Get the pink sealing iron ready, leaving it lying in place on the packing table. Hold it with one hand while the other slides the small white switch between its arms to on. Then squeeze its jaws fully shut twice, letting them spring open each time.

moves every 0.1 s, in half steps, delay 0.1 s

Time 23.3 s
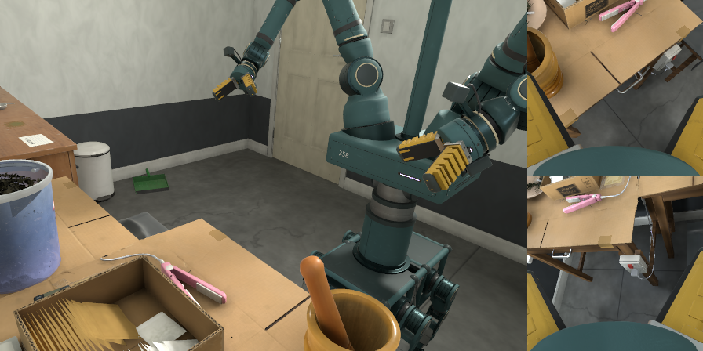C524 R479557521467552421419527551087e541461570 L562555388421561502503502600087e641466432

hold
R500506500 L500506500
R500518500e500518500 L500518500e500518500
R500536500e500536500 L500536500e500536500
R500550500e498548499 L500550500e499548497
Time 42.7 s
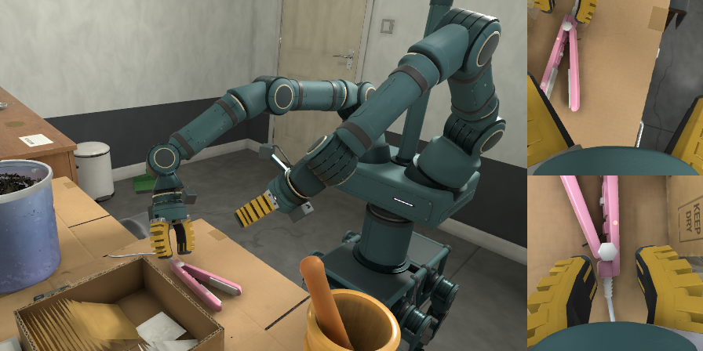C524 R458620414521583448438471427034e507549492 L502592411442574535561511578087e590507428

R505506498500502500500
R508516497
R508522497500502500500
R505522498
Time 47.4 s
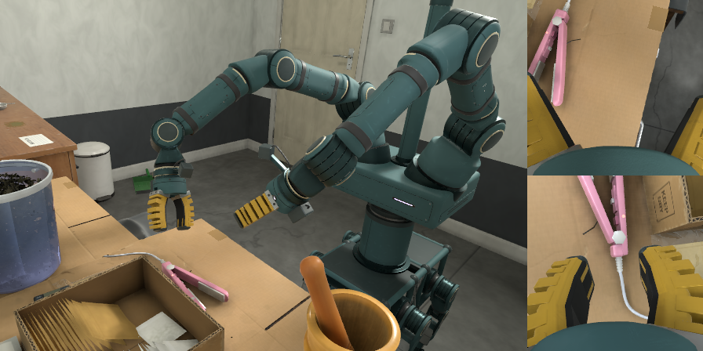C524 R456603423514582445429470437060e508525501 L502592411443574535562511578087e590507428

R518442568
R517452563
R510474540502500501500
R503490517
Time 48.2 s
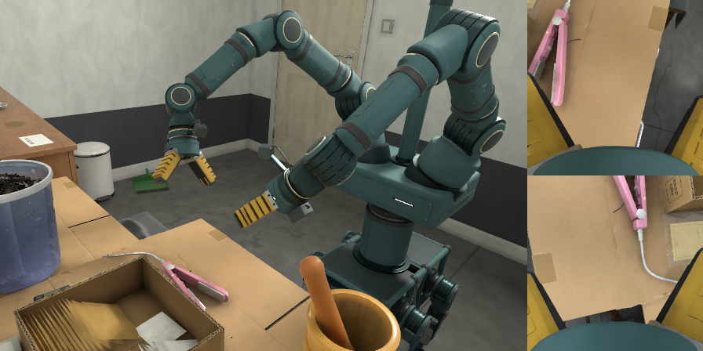C524 R460591437514583446429470436087e511511511 L502592411443574535562511578087e590507428

hold
hold
hold
hold
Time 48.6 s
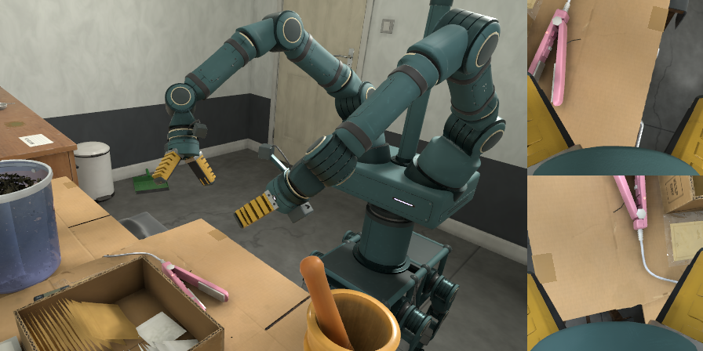C524 R460591437514583446429471436087e511511511 L502592411443574535562511578087e590507428

hold
hold
hold
hold
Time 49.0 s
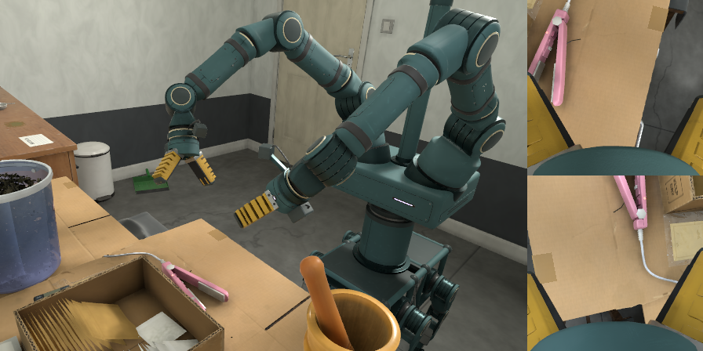C524 R460591437514583446429471436087e511511511 L502592411443574535562511578087e590507428

done
